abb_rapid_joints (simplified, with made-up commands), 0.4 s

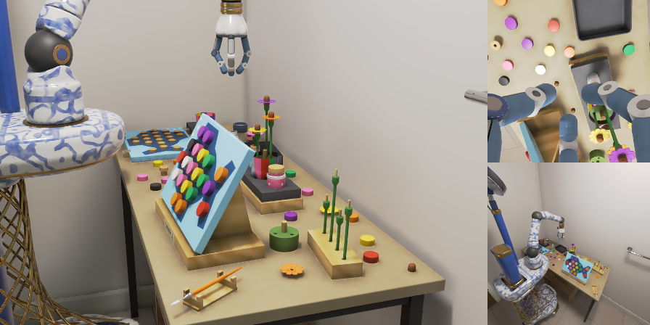R joints -35 29 -43 93 21 67 34, 530 30 303, -1 0 -100, 69 -73 -1, 27, tips 0 -22 147, 19 11 146, -18 10 147. Torso joints 571. Base. Camera 106 -1493 535, 27 91 -30, 96 -29 -1
MoveAbsJ [-35.0,29.1,-43.0,92.8,21.0,67.2,33.8], v10, fine, tool0;
g_MoveTo 27.0;
Set_thumb [0.0,-21.6,146.9];
Set_index [18.7,11.0,146.5];
Set_middle [-18.4,10.5,146.6];
Set_torso [570.5];
Set_base [0.0,0.0,0.0];

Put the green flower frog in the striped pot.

MoveAbsJ [-23.6,29.6,-44.5,93.1,21.8,67.0,20.6], v300, fine, tool0;
g_MoveTo 26.8;
Set_thumb [0.0,-21.8,147.0];
Set_index [18.6,10.8,147.0];
Set_middle [-18.1,10.9,146.8];
Set_torso [572.1];
Set_base [0.0,0.1,0.0];
